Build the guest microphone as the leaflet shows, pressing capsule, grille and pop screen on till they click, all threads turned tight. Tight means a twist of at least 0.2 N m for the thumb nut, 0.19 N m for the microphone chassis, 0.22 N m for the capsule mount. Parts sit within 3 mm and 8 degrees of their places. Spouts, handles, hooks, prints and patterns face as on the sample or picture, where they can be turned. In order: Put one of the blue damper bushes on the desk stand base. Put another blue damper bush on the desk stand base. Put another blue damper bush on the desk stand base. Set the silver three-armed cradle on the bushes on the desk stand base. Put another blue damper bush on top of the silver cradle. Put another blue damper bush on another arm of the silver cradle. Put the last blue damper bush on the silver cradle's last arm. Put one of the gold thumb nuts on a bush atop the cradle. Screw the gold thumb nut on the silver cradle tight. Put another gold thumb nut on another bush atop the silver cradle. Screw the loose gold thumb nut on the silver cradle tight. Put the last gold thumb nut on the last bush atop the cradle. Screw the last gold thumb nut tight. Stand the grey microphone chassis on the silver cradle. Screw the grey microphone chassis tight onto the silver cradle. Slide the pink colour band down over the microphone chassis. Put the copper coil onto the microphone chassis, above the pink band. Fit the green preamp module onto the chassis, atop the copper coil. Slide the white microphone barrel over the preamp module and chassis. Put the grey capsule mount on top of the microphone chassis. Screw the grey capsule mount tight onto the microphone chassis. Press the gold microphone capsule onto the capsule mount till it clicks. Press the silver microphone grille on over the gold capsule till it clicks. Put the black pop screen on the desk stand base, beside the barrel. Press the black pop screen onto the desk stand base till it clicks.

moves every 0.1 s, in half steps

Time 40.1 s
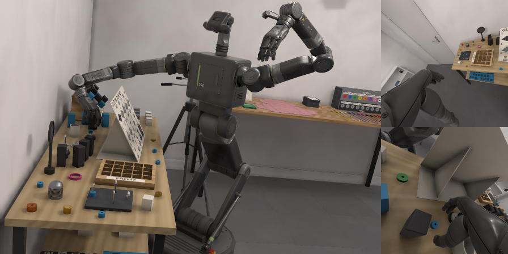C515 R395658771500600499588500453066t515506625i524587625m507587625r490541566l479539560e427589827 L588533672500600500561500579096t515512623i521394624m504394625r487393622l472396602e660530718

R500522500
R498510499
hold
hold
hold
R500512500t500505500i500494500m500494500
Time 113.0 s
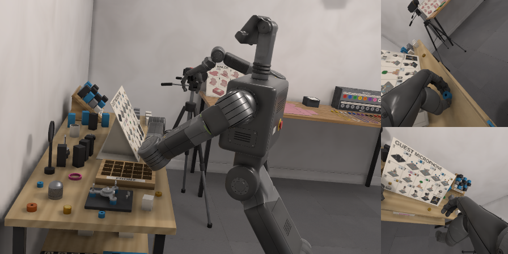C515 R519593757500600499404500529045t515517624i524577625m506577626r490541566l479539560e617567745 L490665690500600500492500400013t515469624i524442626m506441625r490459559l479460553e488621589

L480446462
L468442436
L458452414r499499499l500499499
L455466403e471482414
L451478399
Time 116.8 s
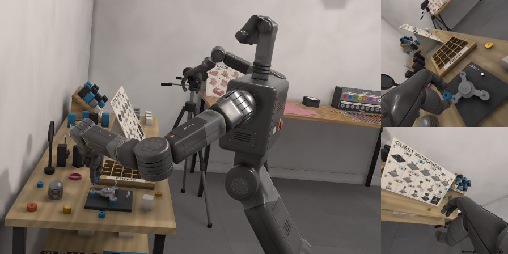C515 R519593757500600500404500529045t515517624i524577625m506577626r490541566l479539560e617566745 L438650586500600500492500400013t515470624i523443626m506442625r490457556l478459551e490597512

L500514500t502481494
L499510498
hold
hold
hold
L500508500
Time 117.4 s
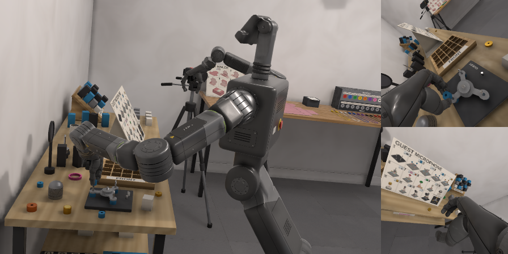C515 R519593757500600500404500529045t515517624i524577625m506577626r490541566l479539560e617566745 L438652586500600500492500400013t515470624i524442626m506442625r490457556l478459551e491598512

L500516500
L500522500
L500522500
L502520499
L502514499
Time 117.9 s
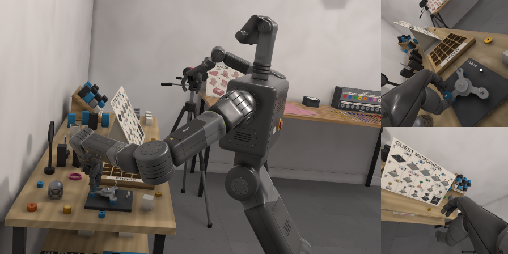C515 R519593757500600500404500529045t515517624i524577625m506577626r490541566l479539560e617566745 L438657586500600500492500400013t515470624i523442626m506442625r490457556l478459551e491600513

L500508500
hold
hold
L500496500t501486496i499507497m499506497
Lt500495499i500503499m500502499
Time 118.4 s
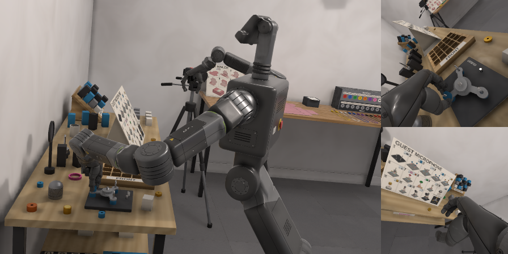C515 R519593757500600500404500529045t515517624i524577625m506577626r490541566l479539560e617566745 L438658586500600500492500400013t515470624i524442625m506442625r490457556l478459551e491601513

L500494500t500501500i500499500m500499500
L500492500t500501500
L497480500500492500500t500501500i499498500m500498500
L488466501500482500500t500502500i499498500m500497500
L463454508500470500500t500505500i500492500m500492500r500501501l500501501
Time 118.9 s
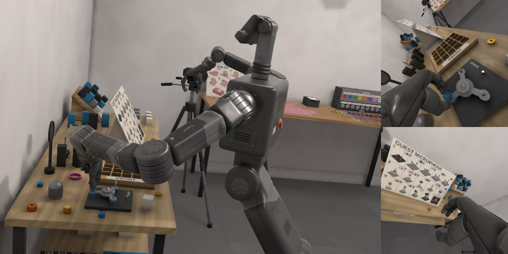C515 R519593757500600500404500529045t515517624i524577625m506577626r490541566l479539560e617566745 L437654586500600500498500400019t515473625i523440626m506439625r490457556l478459551e491599512

L434452516500462500500t500511499i500484499m500488500r500501502l501502503
L409464523500458500500t500514500i500483500m500485501r500502506l501502505
L399480526500458500500t500516500i500483500m500483500r500501504
L396494526500458500500t500512500i500487500m500486500
L393500526501458502500t500506500r500500502l500500502
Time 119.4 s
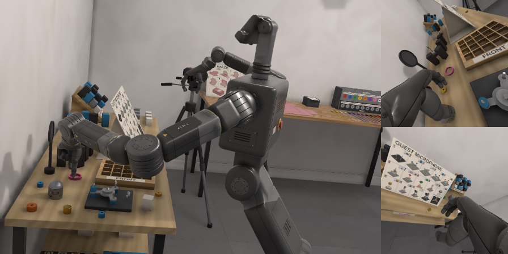C515 R519593757500600500404500529045t515517624i524577625m506577626r490541566l479539560e617566745 L415647592501600500533500406061t515492624i523416625m506416625r490459561l479461556e482600523

L393506525500456503500i500497500e456496573
L397512525498458501500r500500502l500500502
L404522524498458501500r500500502l500500502
L419534520498460501500r500500502
L450544511500466503500r500500502
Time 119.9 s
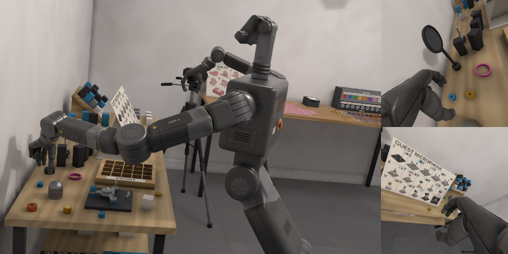C515 R518593757500600500404500529045t515517624i524577625m506577626r490541566l479539560e617567745 L390652598501600500565499424066t514494624i523413625m506413625r490459564l478461559e472599545

L481544502500474503500
L499536496500486503500
L503522498
hold
hold
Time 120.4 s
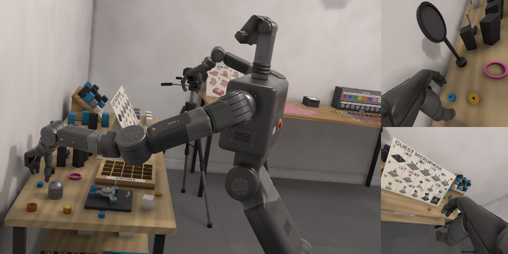C515 R519593757500600500404500529045t515517624i524577625m506577626r490541566l479539560e617567745 L387659599500600500574500433066t514494624i523413625m506413625r490459566l478461559e473602548

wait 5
L500498497
hold
hold
hold
L500510497t501495500i500505500m500506500
L500522497t501489500i500511500m500511500
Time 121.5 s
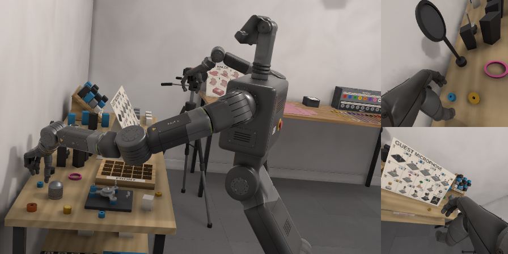C515 R519593757500600499404500529045t515517624i524577625m506577626r490541566l479539560e617567745 L387660599500600500574500433063t515493624i523414625m506415625r490459566l478461559e473602548

L502530496t500488500i500512500m500512500
L500528497t500489500i500512500m500512500
L502522499500498500500t500490500i500512500m500512500
L502514499t500490500i500512500m500512500
Lt500490500i500512500m500512500
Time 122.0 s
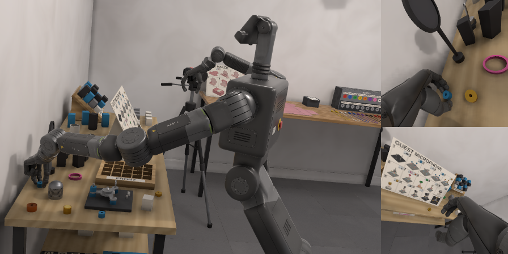C515 R518593757500600499404500529045t515517624i524577625m506577626r490541566l479539560e617567745 L387667598500600500574500433022t515474625i524436626m506437626r490459566l478461559e474604550

Lt500489500i500506500m500506500
L502498499t500499499m500501499
Lt500496498i500503498m500502498
Lt501491497i499506498m500506497r500500497l501500497
Lt501488497i499506498
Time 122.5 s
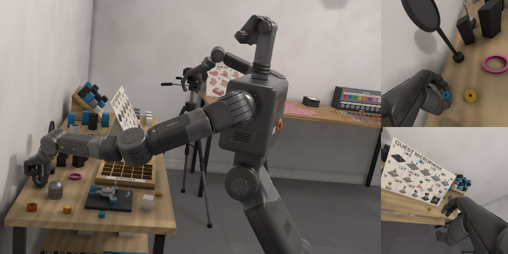C515 R519593757500600499404500529045t515517624i524577625m506577626r490541566l479539560e617567745 L387667598500600500574500433014t515470624i524440625m507441625r490459564l479461557e474604550

Lr500500497
Lt501488497i499506498m499506498r500500497l501499498
Ll501499498
Lr500500497l500499498
hold
Lr500499497l500500498
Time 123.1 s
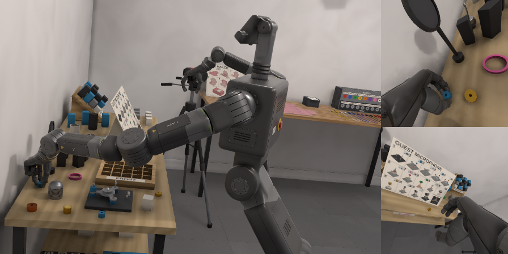C515 R519593757500600499404500529045t515517624i524577625m506577626r490541566l479539560e617567745 L387667598500600500574500433013t515469624i524441625m506441625r490459559l479460554e474604550

L502496499
L509480498i499507498r500499498l500499498
L522464498
L549456497
L577456498m500505498r499499499l500499499
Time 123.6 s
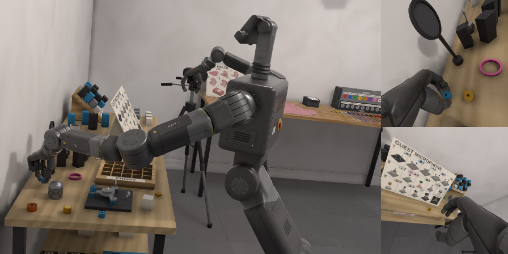C515 R518593757500600499404500529045t515517624i524577625m506577626r490541566l479539560e617567745 L390662599500600500574500433013t515469624i524441625m506442625r490458557l478459552e475604542

L596460496e534490407
L604464497e536484413
L607470497
L610474498
L608476499
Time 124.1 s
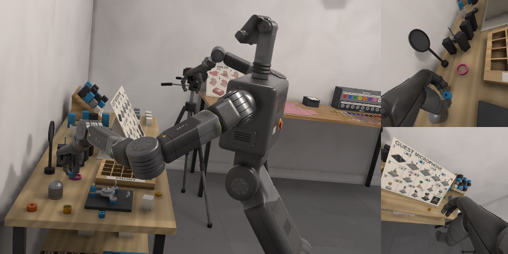C515 R519593757500600499404500529045t515517624i524577625m506577626r490541566l479539560e617566745 L415653598499600500574501433013t515469624i524441625m506442625r490457556l478458551e485601521

L608476499
L606476499
L606478499
L603480498
L596484499
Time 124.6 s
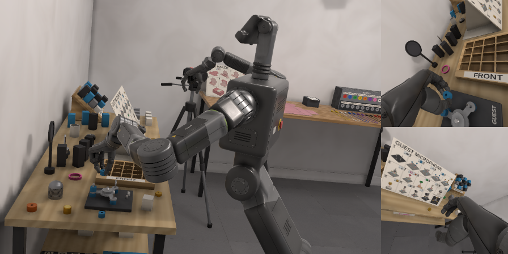C515 R519593757500600499404500529045t515517624i524577625m506577626r490541566l479539560e617566745 L446647598499600500575501433013t515469624i524441625m506442625r490457556l478458551e494596508

L567496498
L540510499
L516518500
L503516500
L499510498
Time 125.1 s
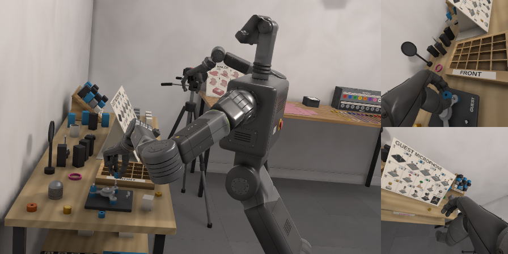C515 R519593757500600500404500529045t515517624i524577625m506577626r490541566l479539560e617566745 L456649598500600500574500433013t515469624i524441625m506442625r490457556l478458551e496596506

L499504498
hold
hold
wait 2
L496500501
hold
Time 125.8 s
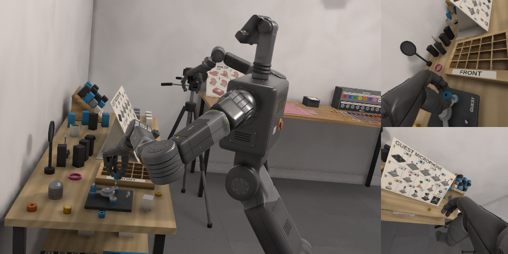C515 R519593757500600500404500529045t515517624i524577625m506577626r490541566l479539560e617566745 L455649598500600500574500433013t515469624i524441625m506442625r490457556l478458551e496596506

hold
hold
L497502500t502484495i498509497m500506498
L496506501t502482494
L497512500t502481494i497511496m500508497
L500514500t502482494
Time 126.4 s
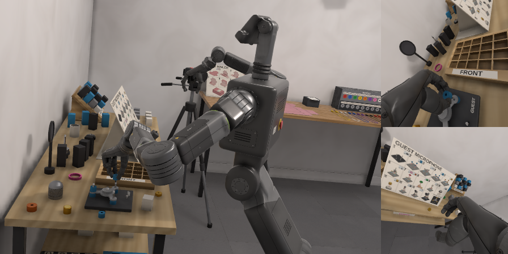C515 R519593757500600500404500529045t515517624i524577625m506577626r490541566l479539560e617566745 L455651598500600500574500433012t515469624i524441625m506441625r490457556l478458551e496597506

L500510500
hold
hold
hold
L499510498
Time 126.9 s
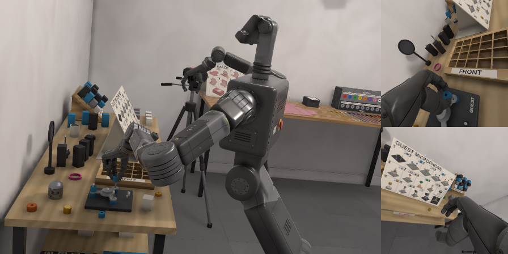C515 R519593757500600500404500529045t515517624i524577625m506577626r490541566l479539560e617566745 L455652598500600500574500433012t515469624i523441625m506442625r490457556l478458551e496598506

L499518498
L497524500
L498522501
L498518501
L497514500
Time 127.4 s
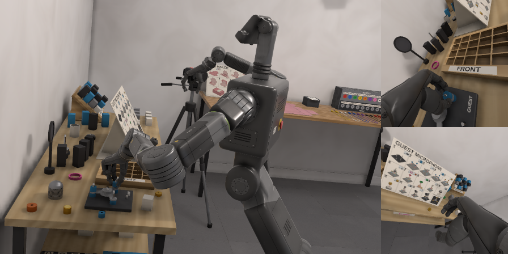C515 R519593757500600500404500529045t515517624i524577625m506577626r490541566l479539560e617566745 L455657598500600500574500433012t515469624i523442625m506442625r490457556l478458551e497600507

hold
hold
hold
Lt501486496i499508498m500505498
L498496501t500495499i500503499m500502499
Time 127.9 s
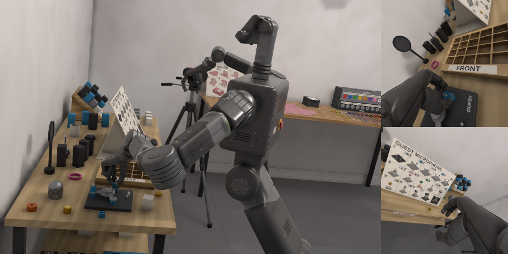C515 R519593757500600500404500529045t515517624i524577625m506577626r490541566l479539560e617566745 L455658598500600500574500433013t515470624i523442625m506442625r490457556l478458551e497600507

Lt500501500i500499500m500499500
L499494498t500501500i499498500m500499500
L499480496500490500500t500501500i499498500m500498500e496490498
L499464488500476500500t500501500i500498500m500497500e495486497
L496454462500460500500t500505500i500493500m500492500r500501501l500501501
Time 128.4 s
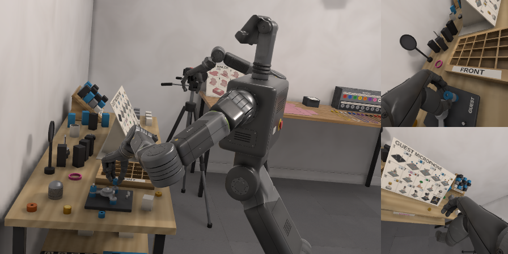C515 R519593757500600500404500529045t515517624i524577625m506577626r490541566l479539560e617567745 L455653597500600500581500442019t515473625i523438626m506439625r490458556l478458551e497599507

L493450432500448500500t500510500i500486499m500487500r501503503
L493464407500442500500t500514500i500480499m500484500r500502506l501502505
L491482395500440500500t500516500i500482500m500483500l501501503
L490500391499442498500t500513500i500488500m500486500r500500503l501501505
L490510391499442498500t500507500r500500502l500501504
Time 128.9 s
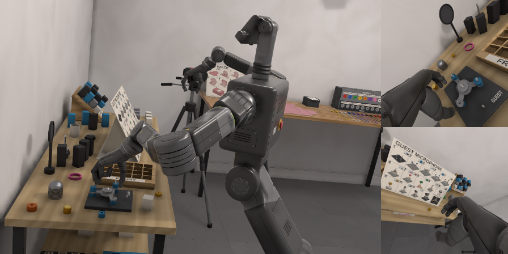C515 R519593757500600500404500529045t515517624i524577625m506577626r490541566l479539560e617567745 L453647572500600500599500489063t515493625i523414625m506415625r490460562l479460557e504586497

L491524398499442498500r500500502l500501504
L493538417500444500500r500500502l500500502
L495544451500454500500r500500502
L496544482500466500500r500500502
L499536498499480498500
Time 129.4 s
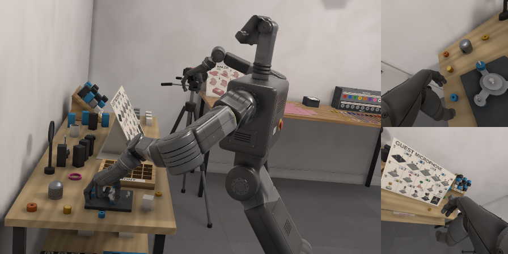C515 R519593757500600500404500529045t515517624i524577625m506577626r490541566l479539560e617567745 L452657557500600501596500530066t515494625i523413625m506413625r490460566l478461559e506584495

L500524503
L498510501
hold
L500500500
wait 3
L500512500t500496500i500507500m500506500
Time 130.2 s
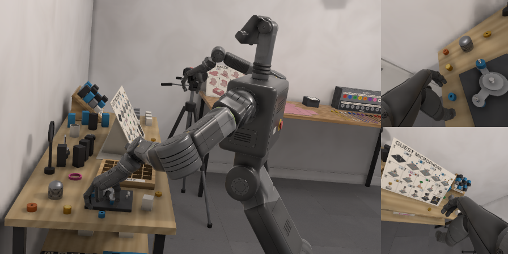C515 R519593757500600500404500529045t515517624i524577625m506577626r490541566l479539560e617567745 L452659557500600500595500531066t515494625i523413625m506413625r490460566l478461559e506587496

L500524500t500490500i500512500m500511500
L500530500t500489500i500513500m500512500
L497528500t500490500i500512500m500512500
L497522500t500490500i500511500m500512500
L497516500t500490500i500511500m500512500
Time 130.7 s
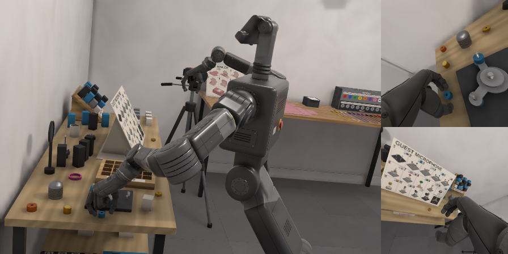C515 R519593757500600500404500529045t515517624i524577625m506577626r490541566l479539560e617567745 L452666557500600500595500531034t515480625i523431625m506431626r490460566l478461559e506591497

Lt500489500i500511500m500512500
L500502500t500488500i500505500m500506500
Lt500495500i500505500m500504500
Lt500498499i500502500m500503499
Lt501494497i499505498m500505497r500499498l501500499
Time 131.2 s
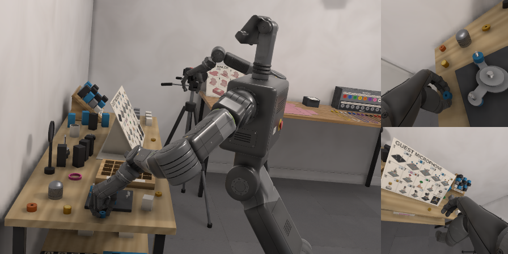C515 R519593757500600500404500529045t515517624i524577625m506577626r490541566l479539560e617567745 L452667558500600500595500531016t515471625i524440626m506441626r490460566l478461559e506592497

Lt501488496i499506498m500507497r500500497l501500497
Lt502487496i499505498r500500497
Lt501486496i499506498r500500497l501500497
Lm499507497r500500497
Lt501487497r500500497l500500498
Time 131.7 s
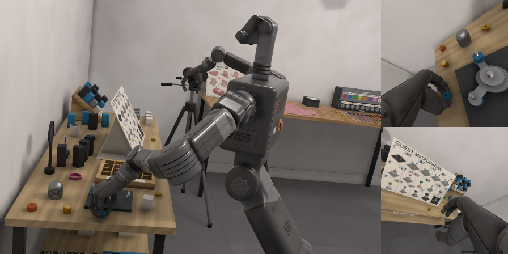C515 R519593757500600500404500529045t515517624i524577625m506577626r490541566l479539560e617567745 L452667557500600500595500531013t515470624i524441625m506442626r490460561l479461556e506592497

Lr500500497l500500498
hold
L500496500r500499498l500499498
L501480504
L501458512
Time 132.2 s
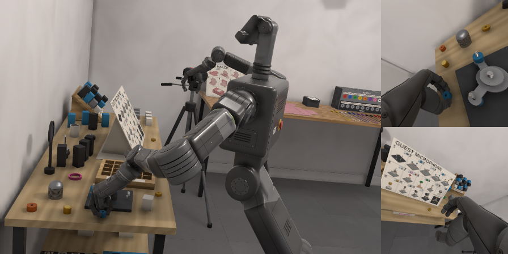C515 R519593757500600500404500529045t515517624i524577625m506577626r490541566l479539560e617567745 L452666558500600500595500531013t515470624i524441625m506442625r490459558l479460553e506591497

L507436532r500499498l500499499
L514424553e480510516
L520426571e469532532
L520438574r499498499l500499499e465546543
L517464560e471546541
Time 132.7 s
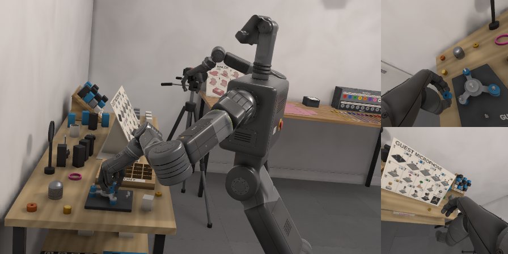C515 R519593757500600500404500529045t515517624i524577625m506577626r490541566l479539560e617566745 L455650569500600500595500531013t515470624i524441625m506442625r490458556l478459551e500596503

L508492537
L504510518
L501516504
L500512497
hold
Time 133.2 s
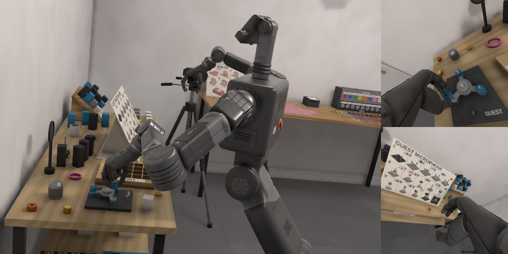C515 R519593757500600500404500529045t515517624i524577625m506577626r490541566l479539560e617566745 L457649577500600500595500531013t515470624i524441625m506442625r490457556l478458551e498601507

hold
hold
L499502498t501483495i499509497m500508496
L498506497t501482494m500509496
L499512496i498509497
L499514498
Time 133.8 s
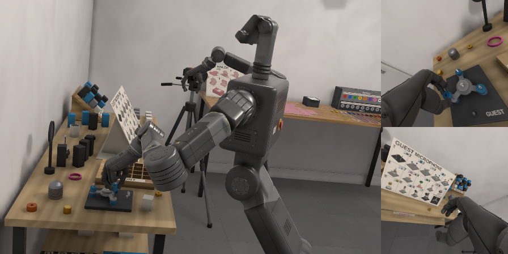C515 R519593757500600500404500529045t515517624i524577625m506577626r490541566l479539560e617566745 L457651576500600500595500531012t515469624i524441625m507442625r490457556l478458551e499601506

L500512500
hold
hold
hold
L499508498
L499516498
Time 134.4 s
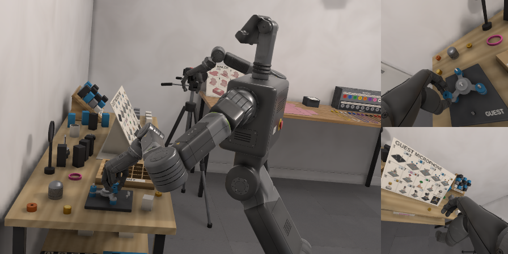C515 R519593757500600500404500529045t515517624i524577625m506577626r490541566l479539560e617566745 L457652576500600500595500531013t515469624i524441625m507442625r490457556l478458551e499602507

L500522500
L500522500
L499520498
L499514498
L500508500
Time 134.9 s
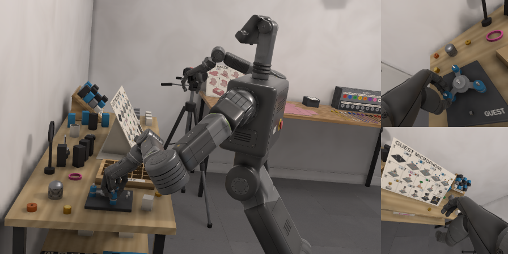C515 R519593757500600500404500529045t515517624i524577625m506577626r490541566l479539560e617566745 L457658576500600500595500531013t515469624i524441625m507442625r490457556l478458551e500603507

hold
hold
hold
R484502505t500494500i500506500m500506500 L499498498t500491498i499505499m500505498
R467510510t500489500i500511500m500512500 L499496498t500501500i500501500m500501500
